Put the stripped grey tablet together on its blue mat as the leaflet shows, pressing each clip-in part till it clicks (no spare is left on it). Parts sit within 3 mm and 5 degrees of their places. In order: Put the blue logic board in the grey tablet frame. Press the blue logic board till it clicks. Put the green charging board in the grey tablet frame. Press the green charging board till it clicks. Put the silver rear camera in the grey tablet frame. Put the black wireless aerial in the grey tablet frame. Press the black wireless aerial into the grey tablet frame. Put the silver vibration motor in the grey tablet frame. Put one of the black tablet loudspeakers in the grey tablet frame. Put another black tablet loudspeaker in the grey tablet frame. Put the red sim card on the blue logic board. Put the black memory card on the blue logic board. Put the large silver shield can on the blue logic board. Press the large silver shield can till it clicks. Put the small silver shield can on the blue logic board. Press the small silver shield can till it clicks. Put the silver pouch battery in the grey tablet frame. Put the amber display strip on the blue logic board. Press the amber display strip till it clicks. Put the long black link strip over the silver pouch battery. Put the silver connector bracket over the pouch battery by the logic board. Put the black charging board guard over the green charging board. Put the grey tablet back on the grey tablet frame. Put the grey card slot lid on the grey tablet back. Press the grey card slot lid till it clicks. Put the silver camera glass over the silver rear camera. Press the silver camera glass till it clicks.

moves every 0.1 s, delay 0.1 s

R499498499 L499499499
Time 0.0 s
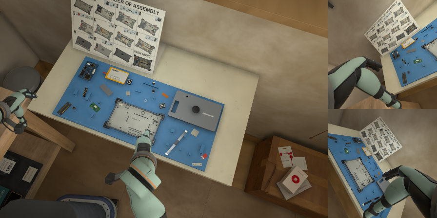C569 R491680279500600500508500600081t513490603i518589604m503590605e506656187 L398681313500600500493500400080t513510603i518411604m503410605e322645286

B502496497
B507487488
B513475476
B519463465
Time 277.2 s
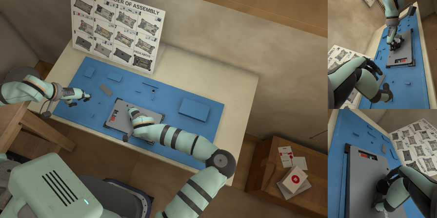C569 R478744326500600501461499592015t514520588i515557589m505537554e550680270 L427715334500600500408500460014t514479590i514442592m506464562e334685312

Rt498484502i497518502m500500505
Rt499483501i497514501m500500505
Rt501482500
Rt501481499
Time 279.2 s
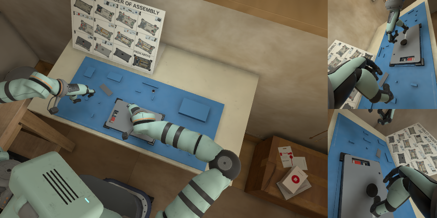C569 R479732326500600500462500592023t513514591i514563592m505537562e551672267 L431719341500600500412500453016t514481590i514441592m506464562e339689316

R538486489500507500500i500496500 L523520540501485501500
R544493487500508500500 L520520534501487500500
R546497486500508500500t500502500 L515521526502489500500
R546498486500508500500t500500499i500499500 L509523515502493500500
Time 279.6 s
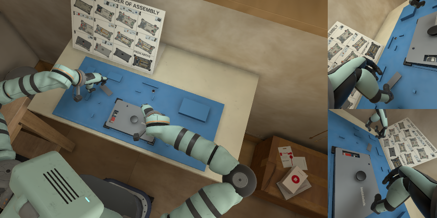C569 R494725322500600501471499596018t513517591i514559591m505537562e559668254 L440728359499600499424499435016t514481590i514441592m506464562e352697325

R545498486499508499500t501503499i501496499m500500499 L504524507
R545497486499508499500t501501500i500499500m499500500 L501522502501499499500
R545498487499508500500t500504499i500497499m500500499 L499517500
R542498488500508500500t500501500i499502500m500500501 L500509499
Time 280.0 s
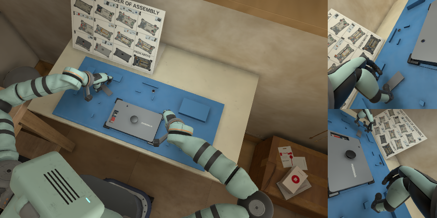C569 R517725315500600501484499599014t514520590i514556591m505537562e568668233 L443740363500600500428500431016t514481590i514441592m506464562e355705325

R537498489500507499500
R527498492500505499500i500502501
R517499494499503500500
R508499497499502500500
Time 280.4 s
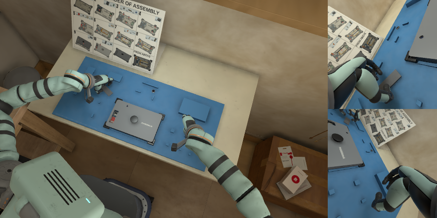C569 R532724310500600501493499600014t514521590i514558591m505537563e570668223 L443741363500600500428500430016t514481590i514441592m506464562e356706325

hold
hold
hold
hold
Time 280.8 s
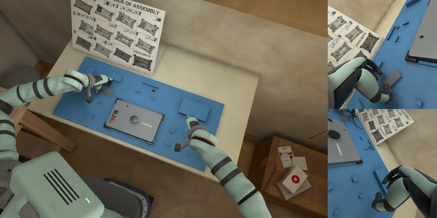C569 R533724310500600500494500600014t514521590i514558592m505537563e570668223 L443741363500600500428500430016t514481590i514441592m506464562e356706325

hold
hold
L499499499
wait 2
L501503498
L503507497
L503509497
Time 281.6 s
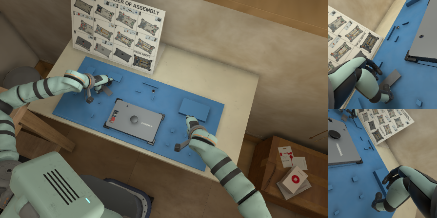C569 R533724310500600500494500600014t514521590i514558592m505537563e570668223 L444743363500600500428500430016t514481590i514441592m506464562e356707325

L501509498
L500507498
R499498499 L499505499
hold
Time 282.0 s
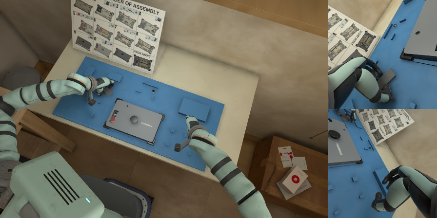C569 R533724310500600500494500600014t514521590i514558592m505537563e570668223 L444747362500600500428500430016t514481590i514441591m506464562e356709324

hold
Lt500497500i500502500
Lt500495500i500504501
hold
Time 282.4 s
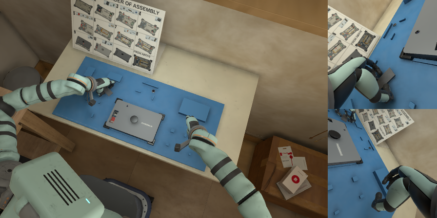C569 R533724310500600500494500600014t514521590i514558592m505537563e570668223 L444747363500600501428501430013t514479590i514442591m506464562e356709324

Li500504501
Lt500501500i500501500
Lt500499499i500503499m500500499
Lt501496498i501504498m500500497
hold
Lt501495499i501505499m500500497
